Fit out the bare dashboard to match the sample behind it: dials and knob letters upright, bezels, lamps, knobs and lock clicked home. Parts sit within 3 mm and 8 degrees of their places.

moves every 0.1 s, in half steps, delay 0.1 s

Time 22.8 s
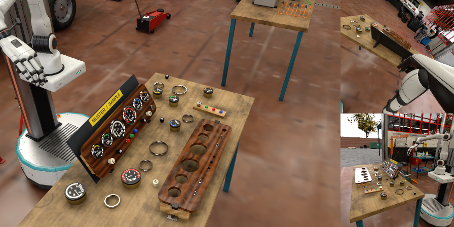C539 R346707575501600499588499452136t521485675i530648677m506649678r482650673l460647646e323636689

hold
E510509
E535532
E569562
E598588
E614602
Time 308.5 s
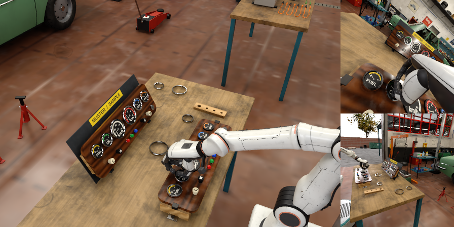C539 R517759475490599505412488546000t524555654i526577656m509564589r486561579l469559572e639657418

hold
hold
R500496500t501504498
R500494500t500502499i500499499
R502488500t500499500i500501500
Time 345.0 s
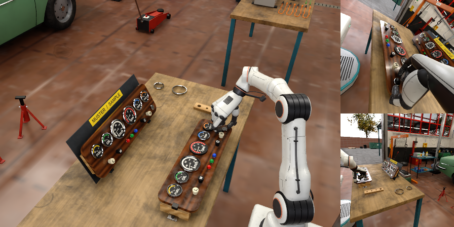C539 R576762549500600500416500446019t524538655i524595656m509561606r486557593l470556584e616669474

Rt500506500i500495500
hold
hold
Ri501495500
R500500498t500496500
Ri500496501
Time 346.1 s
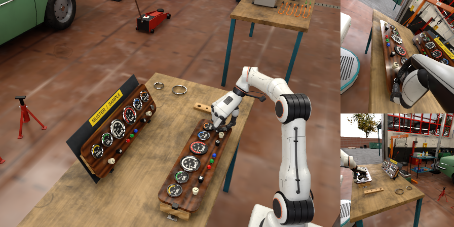C539 R576762549500600500416500446008t525544654i525587655m509561601r486557590l470556581e615669474

Rt501513495m500500495r500500496
Rt501514494i502486494m500500496r500501496l501501497
Rm500500496r500501496l500501497
Rm500500496r500501496l500501497
R500500498500504500500t502514494m500500496r499501496l500501497
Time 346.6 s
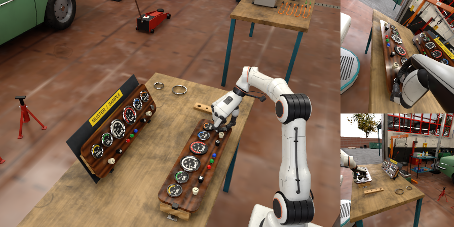C539 R576762549500600500416500446008t524545654i525587656m509561594r486558584l470558576e616669474

R500500500500510500500m500501497r499501497l500501497
R500500500500518500500
R502500500500526500500m500502498r500502498l500501498
R502500500500528500500
R502500500502528500500
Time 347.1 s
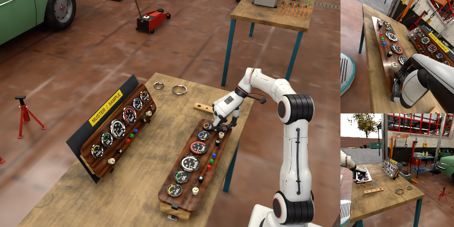C539 R576762549500600499407500462009t524545654i525587656m509563590r486560580l469559572e617667470

R502500500502524500500
R502500500502518501500
R500500500502512501500
hold
R500500498500502500500
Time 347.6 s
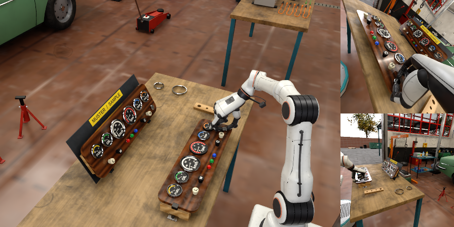C539 R576762549500600500403500476009t524545654i525587656m509564589r486560580l469560572e618665465

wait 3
Rt501507497i501493497
Rt499500500i500499500
Rt500499500i500501500
Rt500498500i500502500
Rt501498500i500502500
Rt500497500i499503500
Rt500495500i499506500m500499506r500500504l501498504
Rt500497500i499507500m500498510r500498505l500498504
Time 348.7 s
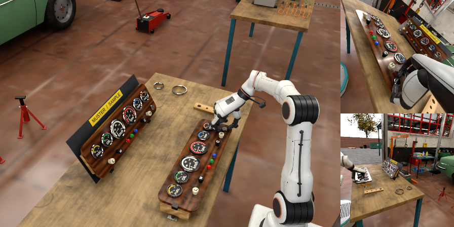C539 R576762549500600500403500477015t524540654i525591656m509563591r486560580l469559573e618665465

Ri499506501m500498511r500496506l501497508
Ri499504501m500500508r500498508l500499505
Rm500500506
Ri499502501r500501505l500500502
Rr500500503l501500502
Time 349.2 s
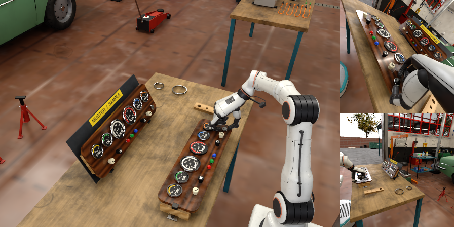C539 R576762549500600500403500477019t524539654i524596656m509561604r486557591l469557580e618665465

Rr500500503l501500502
Ri499500502m500501501l500500502
R500486500t500504500i500496501l500499503
R500464500i501490500
R500452498500506500500i501494499
R501458498500518500500i501494499l501500500
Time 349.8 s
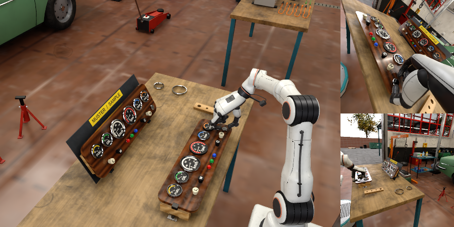C539 R576757550500600500403500477013t524542654i525590657m509562605r486557594l469555585e618663463

R501474498500528500500t500501500i500496500
R500486498500534500500t500502500
R500494498502536500500t500503500i500498500
R500496498502536500500t500504500
R500496498502536500500t501501500i501498499r500500499
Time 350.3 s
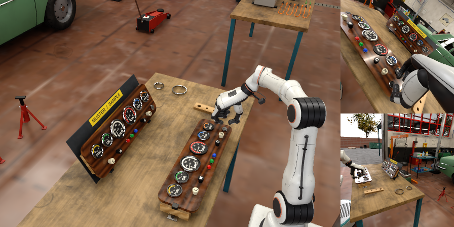C539 R576752550500600499400500506008t524545654i525586657m509562605r486557594l470556584e620660453

R500496498502536500500t501504498i501494497m500500497r500500497l500500497
R499496496502534500500t500499500i500499500m500500501r499500500l500500501
R499498496502526500500t500503499i500498499m500500499r500500499l500500499
R500498498502514500500t499500501i499503501m500500502r500500502l500500502
R502498500502506500500t500501501
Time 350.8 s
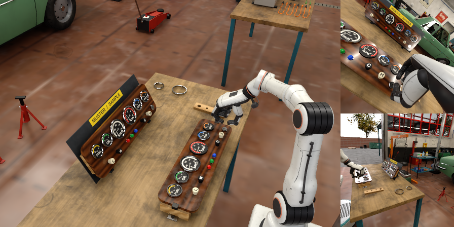C539 R576751549500600499406501535003t524548654i526583655m509562604r486557593l470556584e620657445

hold
Ri500501501
hold
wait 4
B500498500
B500493500
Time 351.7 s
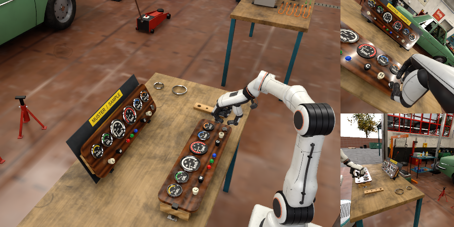C539 R577751550500600500407500537004t524548655i525586657m509562606r486557594l470556585e620657445

B500486500
B500479500
B500471500
R500500500 B500464500
B500458500
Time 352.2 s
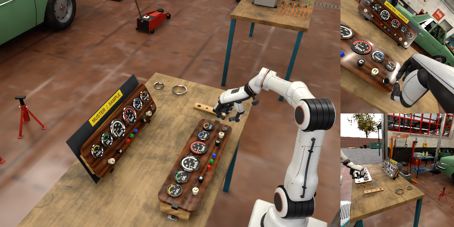C539 R581751559501600500407500537004t524548655i525586657m509562606r486557594l470556585e625657457

B500454500
B500448500
B500442500
B500439500
B500435500
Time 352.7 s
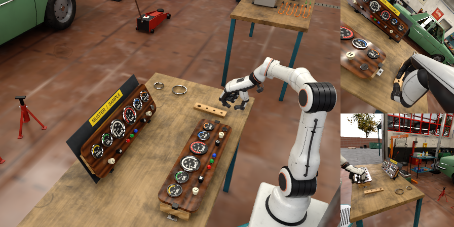C539 R592751586500600500407500537004t524548655i525586657m509562606r486557594l470556585e637657484

B500433500
B500431500
B500430500
B500429499
B500429499
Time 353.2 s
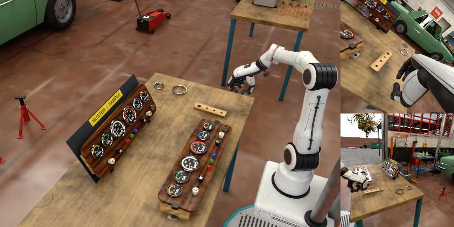C539 R607751621500600500407500537004t524548655i525586657m509562606r486557594l470556585e652657519

B500431500
B500434500
B500435500
B500440500
B500443500
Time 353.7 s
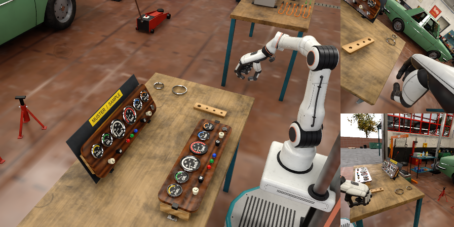C539 R621751655500600500407500537004t524548655i525586657m509562606r486557594l470556585e666657553

B500449500
B500453500
B500459500
B500466500
B500472500
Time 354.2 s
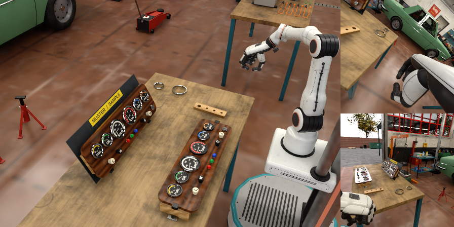C539 R632751679500600500407500537004t524548655i525586657m509562606r486557594l470556585e676657575

B500479500
B500487500
B500494500
hold
hold
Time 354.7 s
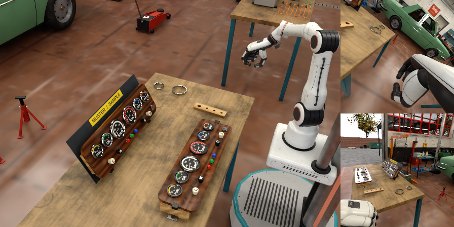C539 R635751687500600500407500537004t524548655i525586657m509562606r486557594l470556585e678657581

R500498498500510500500
R500498500500520500500
R500498498500530500500
R500500498502536500500
R500498498502536500500
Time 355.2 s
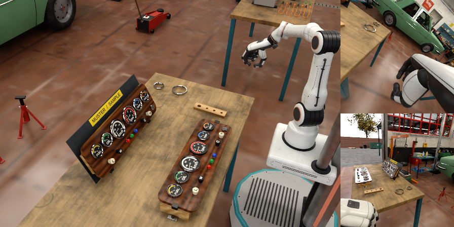C539 R635751687500600499415501553004t524548655i525586657m509562606r486557594l470556585e679656576

R500498498502536500500
R500498498502530500500
R500498498502520500500
R500498498501510498500
hold
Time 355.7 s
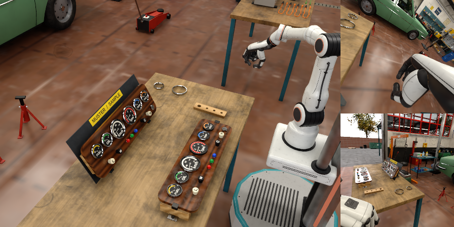C539 R635751687500600499432500573004t524548655i525586657m509562606r486557594l470556585e679656569

hold
hold
B501495500
B502483501
B504469502
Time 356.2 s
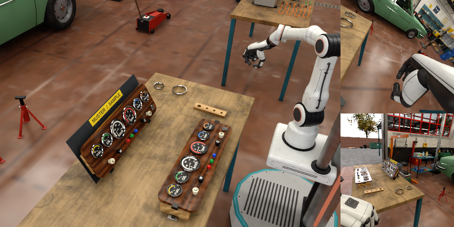C539 R635751688501600500432500574004t524548655i525586657m509562606r486557594l470556585e680656572

R503502505 B505461502
B505463502
B503476502
hold
R498496492
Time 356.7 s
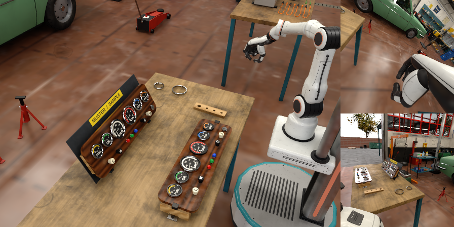C539 R639751704500600499432501573004t524548655i525586657m509562606r486557594l470556585e684656587

hold
hold
hold
hold
hold
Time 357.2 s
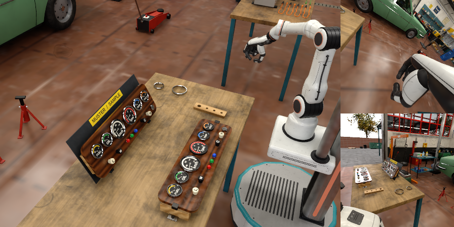C539 R639751703501600500432501573004t524548655i525586657m509562606r486557594l470556585e684656586

R475498491
R449500483
R424500474
R409498470
R402498467
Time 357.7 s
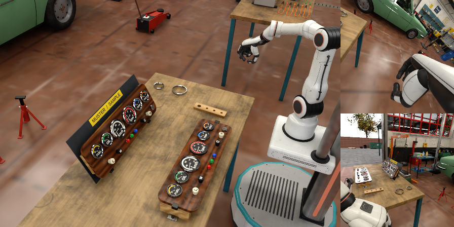C539 R623751698501600499432501573004t524548655i525586657m509562606r486557594l470556585e683656586

R402498467
R404500469
R404500469
R400500468
R402502467
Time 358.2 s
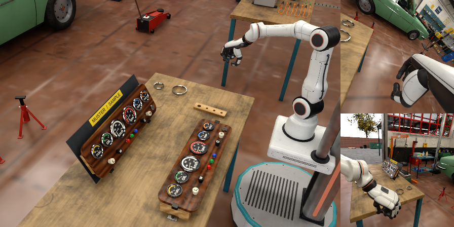C539 R596751689501600499432502573004t524548655i525586657m509562606r486557594l470556585e679656589

R402504467
R404506469
R403510469
R404514469502500501500
R406516468
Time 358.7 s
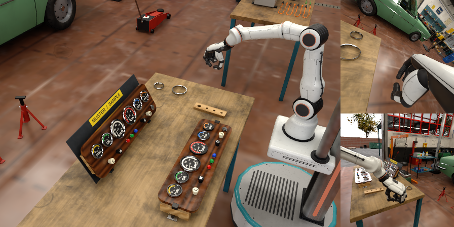C539 R569754680502600499432502573004t524548655i525586657m509562606r486557594l470556585e668658595

R406518468501500504500
R407520470
R407522470
R407522470
R407522470
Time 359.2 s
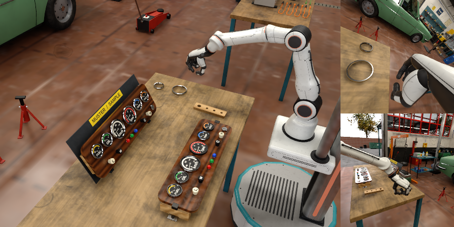C539 R542760672501600499432501573004t524548655i525586657m509562606r486557594l470556585e652664601

R409520470
R413520471500502502500
R431516477
R454510486
R478502495
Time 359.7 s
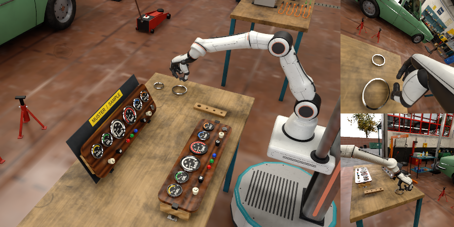C539 R521765665502600499433502574004t524548655i525586657m509562606r486557594l470556585e637673603

hold
hold
hold
hold
R502500500
hold
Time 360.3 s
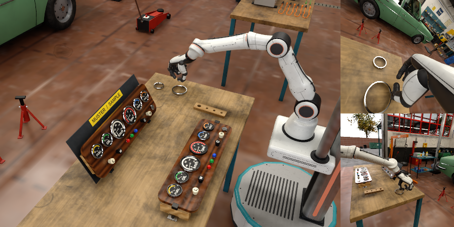C539 R520765664501600499433501574004t524548655i525586657m509562606r486557594l470556585e637673603

hold
hold
hold
hold
hold
R502496500
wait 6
R496510484
R489524470
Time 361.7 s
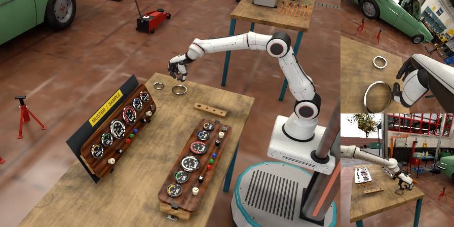C539 R520765664500600499433501574004t524548655i525586657m509562606r486557594l470556585e636673602

R488536466
R490540474
R494536485
R501528496
R504512499
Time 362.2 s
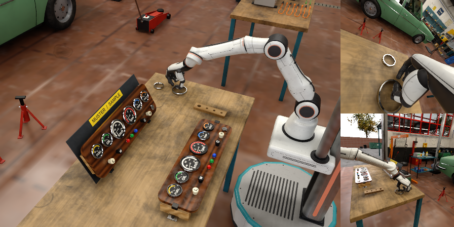C539 R517775657501600499433501574004t524548655i525586657m509562606r486557594l470556585e633675601

R504504499
hold
hold
Rt500505500i500496501
hold
Ri500496501
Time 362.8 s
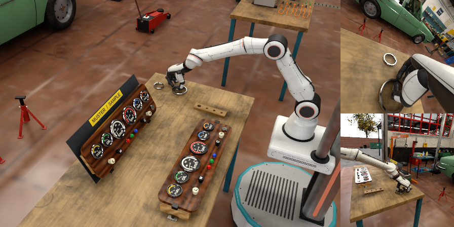C539 R517776657500600500433500574000t524552655i526582656m509562605r486557594l470556585e633675601

Rt500503500i500496501
Rt500503500i500496501
Rt500503500i500496501
Rt500500499i500499500
Rt501504497i501496498m500500497r500500497l501500497
Rt501508495i501493496m500499495r500500496l501501496
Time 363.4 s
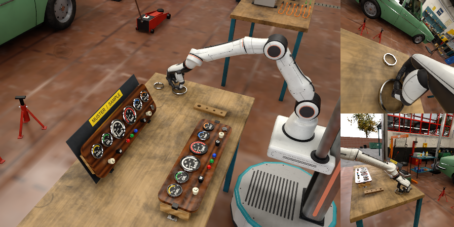C539 R517776657500600499433501574000t524554654i526578656m509562605r486557594l470556584e633675601

Rt501509495i501492496r500500496
Rt501509496m500500495r500500496l501501496
Rm500500495r500500496
Rr500500496l501501497
Rm500500496r500501496l500501497
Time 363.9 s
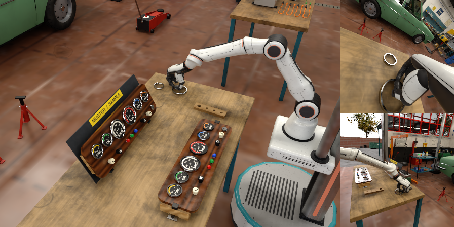C539 R517776657500600499433501574000t525556653i526577655m509561597r486557587l470557578e633675601

Rm500500496r500501496l500501497
R503488497
R504462491m500501496r499501496l500501497
R507440468
R511436434502498501500
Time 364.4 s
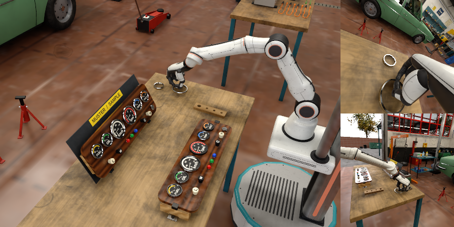C539 R518769654500600499433501574000t525556653i526577655m509562591r486558581l469559574e636672599

R514448410i502491496m500502498r500502498l500501499
R516456402
R517460397
R517460397500500500500
R517462397
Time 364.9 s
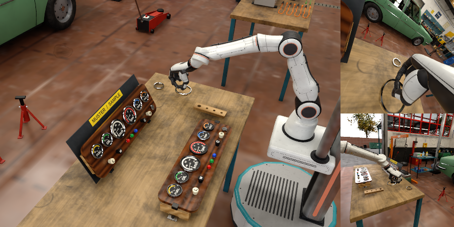C539 R522757628498600502432498574000t525556654i527577656m509564589r486560580l469560573e647664588

R517460397
R516462400500500498500
R517464397
R517470396
R517474396
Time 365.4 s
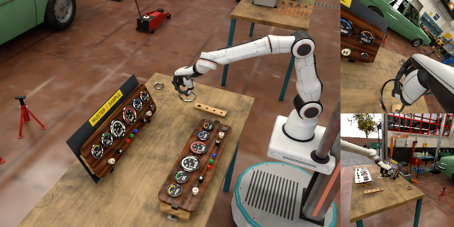C539 R526748599498600502433497574000t525556654i527577656m509564589r486560580l469560573e654661580

R519478395500500500500
R518484393
R518490393
R518494391
R518496393
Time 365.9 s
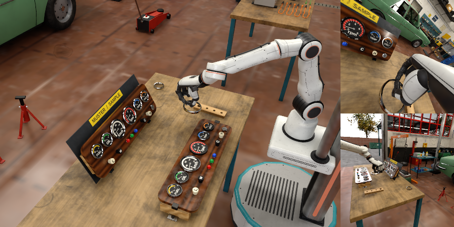C539 R531744570497600503433496574000t525556654i527577656m509564589r486560580l469560573e657660573

R518498393500498500500
R518500393
R518500393
R516500394498500500500
R516504394
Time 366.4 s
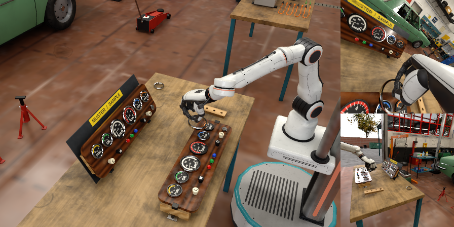C539 R536744540496600504433495574000t525556654i527577656m509564589r486560580l469560573e654662564

R515514414
R509530451500500498500
R504530481
R503514495
hold
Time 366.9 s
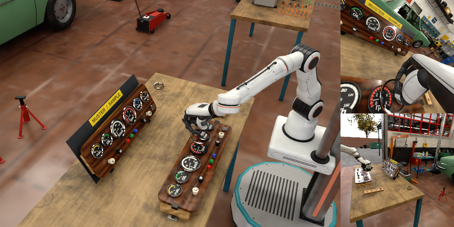C539 R538750527497600504433495574000t525556654i527577656m509564589r486560580l469560573e651665558

hold
hold
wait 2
Rt502508497i501491495r499501499
hold
hold
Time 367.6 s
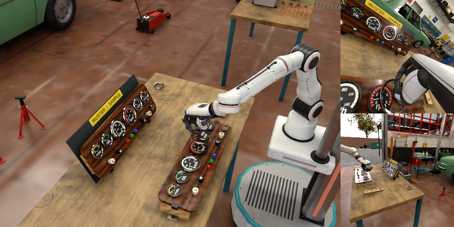C539 R538749527497600504433495574000t525555654i527577656m509564589r486560579l469560572e651665559

hold
hold
hold
R501508487
R502518475
R504522472
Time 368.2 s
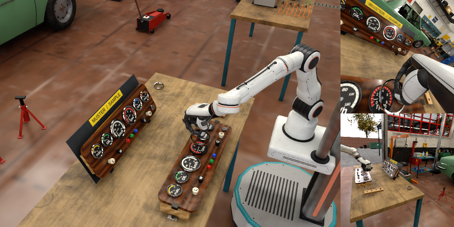C539 R538751525497600504433495574000t525555654i526577656m509564589r485561579l469560572e650666557

R504518481
R502520491
R501520498
R500518502
R499514506
